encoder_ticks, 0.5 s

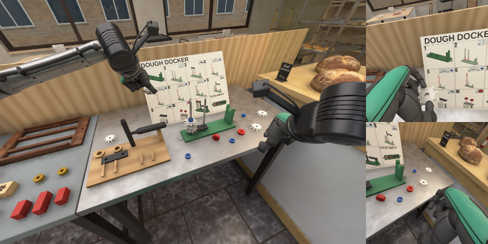R joints 119 61 -97 134 59 -85 110, 498 -152 127, 12 23 -97, 87 -50 -1, 18, tips 17 24 107, 17 70 108, 7 44 74, -10 40 66, -22 39 60. L joints 116 56 -86 108 58 -84 109, 634 218 207, 33 -29 -90, -66 -75 0, 18, tips 16 -24 107, 17 -68 108, 6 -45 63, -10 -42 56, -22 -42 51. Torso joints 136. Base. Head 10 24. Camera 212 16 420, 76 16 -64, 17 -98 -5
3406,2741,941,3575,2720,1082,3299,18,17,24,107,17,70,108,7,44,74,-10,40,66,-22,39,60,3369,2683,1065,3276,2705,1091,3290,18,16,-24,107,17,-68,108,6,-45,63,-10,-42,56,-22,-42,51,136,0,0,2048,2162,2321

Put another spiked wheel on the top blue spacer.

3409,2742,944,3576,2722,1081,3298,18,17,24,107,17,69,108,7,44,74,-10,40,66,-21,39,59,3390,2473,1043,3229,2703,1018,3426,2,16,-30,104,19,-60,105,7,-45,62,-11,-42,56,-21,-41,52,135,0,0,2048,2160,2321
